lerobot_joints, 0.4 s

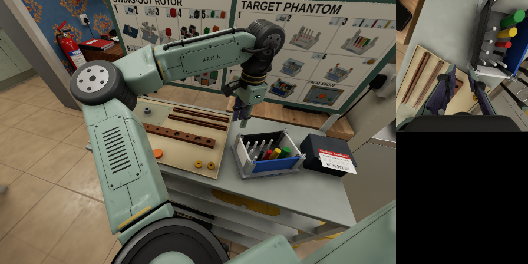R joints -12 110 74 107 -114 -98 -3, 530 -320 991, 0 0 -100, -99 12 0, 27. Torso joints 618. Base. Head -23 47. Camera 229 -31 1347, 63 -27 -73, -39 -92 0
{"j1.pos": -11.8, "j2.pos": 110.4, "j3.pos": 74.1, "j4.pos": 107.0, "j5.pos": -114.4, "j6.pos": -98.1, "j7.pos": -2.9, "grip.pos": 23, "t1.pos": 618.0, "forward.pos": 0.0, "left.pos": 0.0, "turn_left.pos": 0.0, "pan.pos": -23.0, "tilt.pos": 47.0}

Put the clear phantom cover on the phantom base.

{"j1.pos": -22.9, "j2.pos": 109.1, "j3.pos": 74.4, "j4.pos": 103.9, "j5.pos": -112.6, "j6.pos": -99.8, "j7.pos": -2.7, "grip.pos": 37, "t1.pos": 618.7, "forward.pos": 0.0, "left.pos": 0.0, "turn_left.pos": 0.0, "pan.pos": -22.9, "tilt.pos": 47.0}
